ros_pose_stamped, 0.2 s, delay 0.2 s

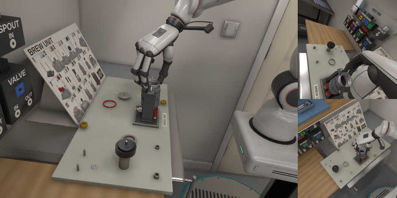R 550 50 1024, 1 0 -100, 69 72 0, 49, tips 21 29 177, 34 100 178, 9 100 178, -15 61 79, -31 59 72. Base. Camera 497 716 1342, 7 -86 -51, -98 -15 12
pose: {position: {x: 0.5495, y: 0.0499, z: 1.0243}, orientation: {x: 0.373, y: 0.928, z: 0.001, w: 0.004}}
gripper: {position: 0.0492}
thumb: {thumb_x: 0.0214, thumb_y: 0.0294, thumb_z: 0.1768}
index: {index_x: 0.0341, index_y: 0.0995, index_z: 0.1780}
middle: {middle_x: 0.0090, middle_y: 0.1002, middle_z: 0.1781}
ring: {ring_x: -0.0148, ring_y: 0.0609, ring_z: 0.0795}
little: {little_x: -0.0313, little_y: 0.0593, little_z: 0.0724}
base: {forward: 0.0000, left: 0.0000, turn_left: 0.000}

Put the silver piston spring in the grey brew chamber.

pose: {position: {x: 0.5499, y: 0.0496, z: 1.0251}, orientation: {x: 0.373, y: 0.928, z: 0.000, w: 0.003}}
gripper: {position: 0.0541}
thumb: {thumb_x: 0.0213, thumb_y: 0.0267, thumb_z: 0.1769}
index: {index_x: 0.0342, index_y: 0.1028, index_z: 0.1782}
middle: {middle_x: 0.0091, middle_y: 0.1033, middle_z: 0.1783}
ring: {ring_x: -0.0151, ring_y: 0.0615, ring_z: 0.0790}
little: {little_x: -0.0307, little_y: 0.0593, little_z: 0.0725}
base: {forward: 0.0000, left: -0.0001, turn_left: 0.000}
